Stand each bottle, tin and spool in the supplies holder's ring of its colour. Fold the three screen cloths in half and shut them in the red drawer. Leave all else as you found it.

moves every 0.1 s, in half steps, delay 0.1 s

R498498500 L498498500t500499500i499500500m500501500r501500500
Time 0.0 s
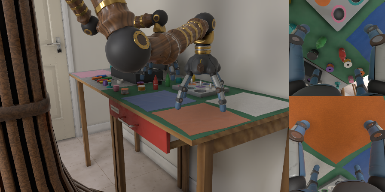C515 R554569483500600500451500587195t500390679i609500679m500609679r391500679e491513401 L520560577500600500549500413195t500610679i610500679m500390679r390500679e425494619

Lt500494500i494500500m500506500r506500500
L498496500t500488500i488500500m500512500r512500500
L498494500t500489500i489500500m500511500r512500500
L498492500t500492500i489500500m500511500r511500500
L498488500t500495500i489500500m500511500r511500500
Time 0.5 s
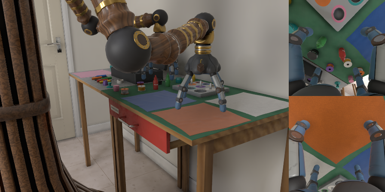C515 R554569483500600500451500587195t500390679i609500679m500609679r391500679e491513401 L520559577500600500549500413177t500598679i598500679m500402679r402500679e425494619

L498486500t500495500i489500500m500511500r511500500
L496484499t500494500i489500500m500511500r511500500
L496482499t500493500i489500500m500511500r511500500
L494480499t500492500i489500500m500511500r511500500
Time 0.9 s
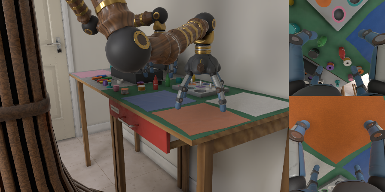C515 R554569483500600500451500587195t500390679i609500679m500609679r391500679e491513401 L520556577500600500549500413156t500591679i585500679m500415679r415500679e425493619

L493478496t500491500i489500500m500511500r511500500
L489478496t500491500i488500500m500512500r512500500
L483480493t500491500i488500500m500512500r512500500e496494507
L478486489500502500500t500491500i488500500m500512500r512500500
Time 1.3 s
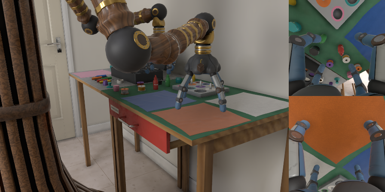C515 R554569483500600500451500587195t500390679i609500679m500609679r391500679e491513401 L519552576500600500549500413132t500580679i571500679m500429679r429500679e425493620

L476490489500504500500t500491500i488500500m500512500r512500500
L474494489500508500500t500489500i488500500m500512500r512500500
L472496488500512500500t500488500i488500500m500512500r513500500
L472498488500514502500t500488500i487500500m500513500r513500500
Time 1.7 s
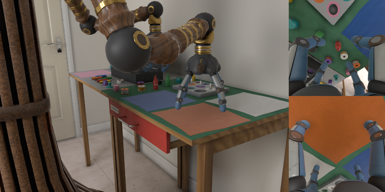C515 R554569483500600500451500587195t500390679i609500679m500609679r391500679e491513401 L514550574500600500546500411105t500568679i557500679m500443679r444500679e422493621

L472500488500514502500t500487500i489500500m500511500r507500500
L472500488500514500500t500487500i494500500m500506500r506500500e488494510
L472500488500514500500t500487500i496500500m500504500r504500500e489492512
L472500488500514500500t500497499i493500498m500507498r508500498
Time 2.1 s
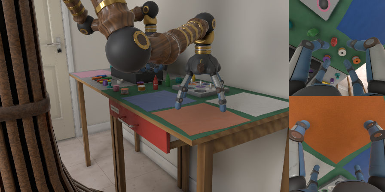C515 R554569483500600500451500587195t500390679i609500679m500609679r391500679e491513401 L508550572500600500536500407075t500551679i544500679m500456679r455500679e418493622

L472500486500516500500t500491496i484500494m500516494r517500494
L472500486500516502500t500497499i498500499m500502499r502500499
L474500489500514502500t500492498i495500498m500505498r505500498
L472500486498514500500t500502502i509500503m500491503r491500503
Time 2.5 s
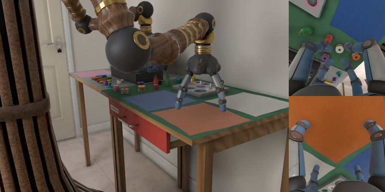C515 R554569483500600500451500587195t500390679i609500679m500609679r391500679e491513401 L502550569500600501525501403054t500541677i533500676m500467676r467500676e415492624

L472500488498514500500t500502502
L472500488500514500500e492488511
L474500489500516500500
L472500488500516502500
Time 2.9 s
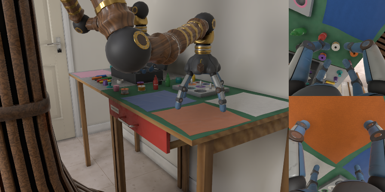C515 R554569483500600500451500587195t500390679i609500679m500609679r391500679e491513401 L497550567501600500515500401063t500542679i540500678m500460678r460500678e411490626

L472500486500514502500
L472498486500514500500
L472498488500514500500
L472500488500514500500
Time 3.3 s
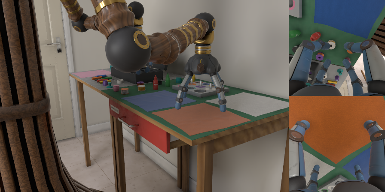C515 R554569483500600500451500587195t500390679i609500679m500609679r391500679e491513401 L491550564500600500502500400064t500542679i541500679m500459679r459500679e409489628

L472500486500516500500
L474502489500516502500
L472504488500514502500e496488511
L474506489500514500500
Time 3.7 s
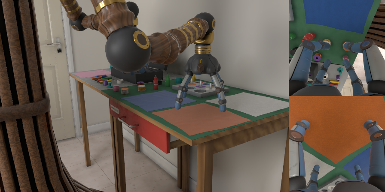C515 R554569483500600500451500587195t500390679i609500679m500609679r391500679e491513401 L486550562501600500492500400064t500542679i542500679m500458679r459500679e407487630

L474510489500514500500
L476512487498514500500
L480514490498514500500
L483516493500512500500
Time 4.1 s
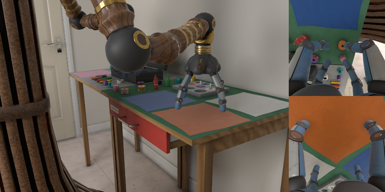C515 R554569483500600500451500587195t500390679i609500679m500609679r391500679e491513401 L480553559500600500481500402064t500542679i542500679m500458679r459500679e405485632

L485518495500508500500
L487518493500504502500
L489516494
L491514494
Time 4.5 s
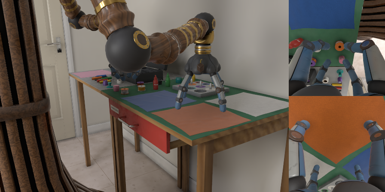C515 R554569483500600500451500587195t500390679i609500679m500609679r391500679e491513401 L476557558500600500473500404064t500542679i542500679m500458679r459500679e404485632

L493512496
L492510498
L492508498
L495506497
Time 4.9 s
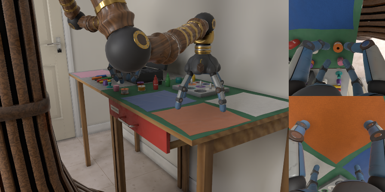C515 R554569483500600500451500587195t500390679i609500679m500609679r391500679e491513401 L475560557500600500473500404064t500542679i542500679m500458679r459500679e403486632

L496504497
hold
hold
hold
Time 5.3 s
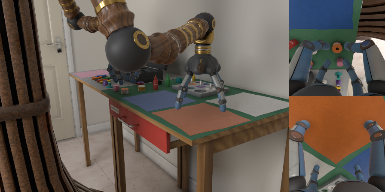C515 R554569483500600500451500587195t500390679i609500679m500609679r391500679e491513401 L474561557500600500473500404064t500542679i542500679m500458679r459500679e402486632

hold
hold
L496498499
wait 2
L498500498
L498508498
L498518500
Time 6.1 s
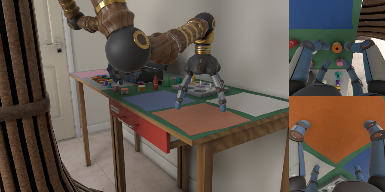C515 R554569483500600500451500587195t500390679i609500679m500609679r391500679e491513401 L474561557500600500473500404064t500542679i542500679m500458679r459500679e402486632

L498526500
L498532500e502502498
L496534499500500498500
L498534500
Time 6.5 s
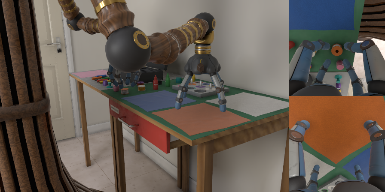C515 R554569483500600500451500587195t500390679i609500679m500609679r391500679e491513401 L474566557500600500473500404064t500542679i542500679m500458679r459500679e402487631

L498530498
L496522499
L498510500
hold
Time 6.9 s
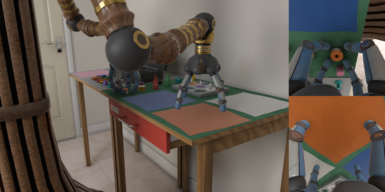C515 R554569483500600500451500587195t500390679i609500679m500609679r391500679e491513401 L474573557500600500473500404064t500542679i542500679m500458679r459500679e401488630

L498498500
hold
Lt500497500i498500500m500502500r502500500
Lt500491500i492500500m500508500r508500500
Lt500487500i489500500m500511500r511500500
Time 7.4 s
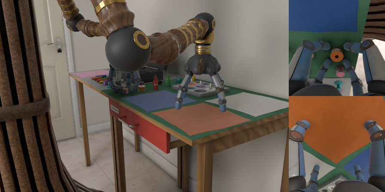C515 R554569483500600500451500587195t500390679i609500679m500609679r391500679e491513401 L474574557500600500473500404061t500540679i541500679m500459679r459500679e401488630

Lt500487500i488500500m500512500r512500500
Lt500487500i488500500m500512500r512500500
Lt500494500i488500500m500512500r512500500
Lt500498498i498500498m500503498r502500498
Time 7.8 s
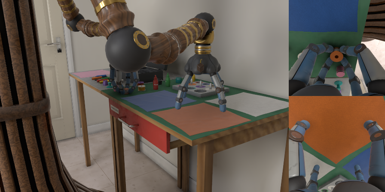C515 R554569483500600500451500587195t500390679i609500679m500609679r391500679e491513401 L474574557500600500473500404036t500526680i528500679m500471679r472500679e401488630

Lt500494495i494500495m500508494r507500494
Lt500490494i488500492m500513491r513500492
Lt500490495m500514493
Lr512500494
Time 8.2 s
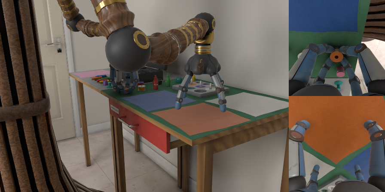C515 R554569483500600500451500587195t500390679i609500679m500609679r391500679e491513401 L474574557500600500473500404034t500526678i527500678m500472678r473500678e401488630

Lm500513494
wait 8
L498492500
L498484500
L498470500
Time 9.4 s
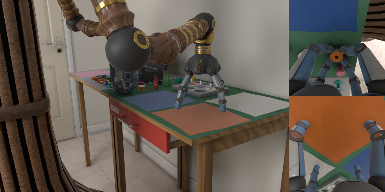C515 R554569483500600500451500587195t500390679i609500679m500609679r391500679e491513401 L474573557500600500473500404033t500525678i527500678m500472678r473500678e401488630

L500456500
L502442500
L508434500e520486512
L527434506
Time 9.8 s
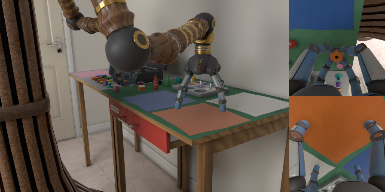C515 R554569483500600500451500587195t500390679i609500679m500609679r391500679e491513401 L474562557501600500473500404033t500525678i527500678m500472678r473500678e401486631

L549444512
L568466516
L580486518e565496493
L584496519e565492493
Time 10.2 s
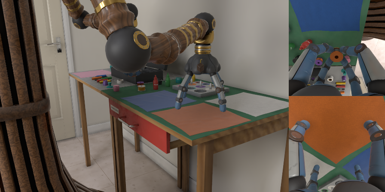C515 R554569483500600500451500587195t500390679i609500679m500609679r391500679e491513401 L484552559500600500473500404033t500525678i527500678m500472678r473500678e410485632

L586498519e563492490
L584498519
L584498521
L584498521500502498500e561486490
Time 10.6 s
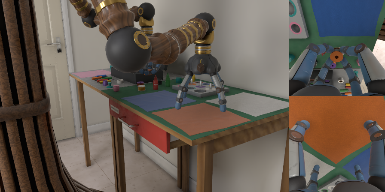C515 R554569483500600500451500587195t500390679i609500679m500609679r391500679e491513401 L504552563499600500473500404033t500525678i527500678m500472678r473500678e424483629

L584498521e563482490
L584498521e562482486
L584500521e560482484
L584500521e561480482
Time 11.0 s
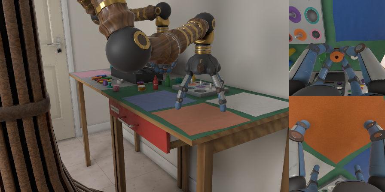C515 R554569483500600500451500587195t500390679i609500679m500609679r391500679e491513401 L525552568499600500472500404033t500525678i527500678m500472678r473500678e438480626

L584498521e561478480
L582498520e562478478
L579502522e560478475
L573508521e557482473
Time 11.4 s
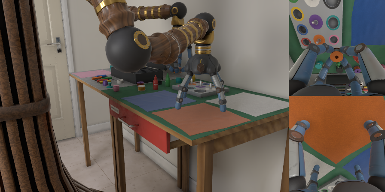C515 R554569483500600500451500587195t500390679i609500679m500609679r391500679e491513401 L544552572499600500472499404033t500525678i527500678m500472678r473500678e451475621

L564514517e549486471
L550520514
L536524513
L521522508
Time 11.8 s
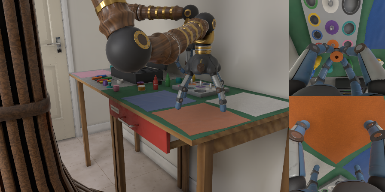C515 R554569483500600500451500587195t500390679i609500679m500609679r391500679e491512401 L558556574499600500472499404033t500525678i527500678m500472678r473500678e462472615

L509514506m499513494r511501495
L503506505
hold
hold
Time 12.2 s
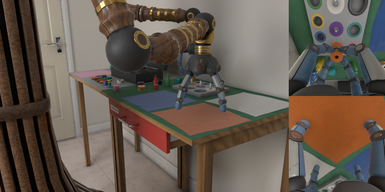C515 R554569483500600500451500587195t500390679i609500679m500609679r391500679e491512401 L561559575500600500472500404033t500525678i527500678m500472678r473500678e464472612

L496498501
hold
hold
L496498501
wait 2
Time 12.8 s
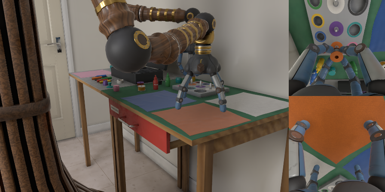C515 R554569483500600500451500587195t500390679i609500679m500609679r391500679e491512401 L561559575500600500472500404033t500525678i526500678m500472678r473500678e464472613

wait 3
L498502500
L498506500
L498508500
L498508500
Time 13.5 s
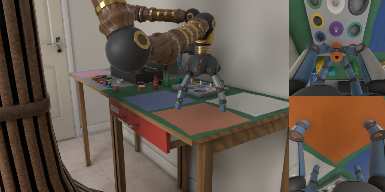C515 R554569483500600500451500587195t500390679i609500679m500609679r391500679e491512401 L561559575500600500472500404033t500525678i526500678m500472678r473500678e464473612

L498508500
L498508500
L496510499
L496510499500498500500
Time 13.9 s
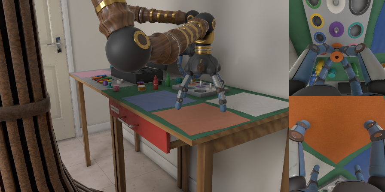C515 R554569483500600500451500587195t500390679i609500679m500609679r391500679e491512401 L561562575500600500472500404033t500525678i526500678m500472678r473500678e464473611

L498508502t500490495i489500495r511499495
L498508502500500500500
L498508500
L498510500
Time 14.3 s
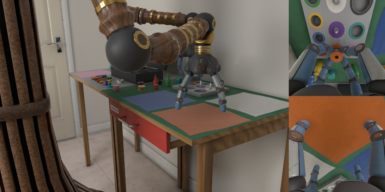C515 R554569483500600500451500587195t500390679i609500679m500609679r391500679e491512401 L561564575500600500473500404033t500525678i527500678m500472678r473500678e464475610

L498508502
L496508501e507498497
L496508499
L498508500
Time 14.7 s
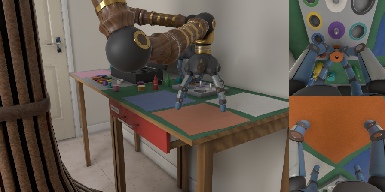C515 R554569483500600500451500587195t500390679i609500679m500609679r391500679e491513401 L561567575500600500473500404033t500525678i527500678m500472678r473500678e464475610

L498506500
L498504502
hold
hold
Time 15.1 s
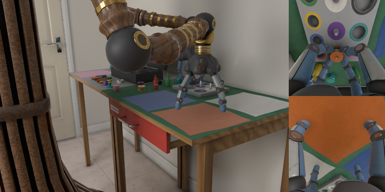C515 R554569483500600500451500587195t500390679i609500679m500609679r391500679e491513401 L561569575500600500473500404033t500525678i527500678m500472678r473500678e464475609

Lt500491496i490500495
L496500499t500496498i495500498m500506497r505500498
Lt500501500i500500501m500500501r499500500
Li501500500m500499500
Lt500502500i502500500m500499500r499500500
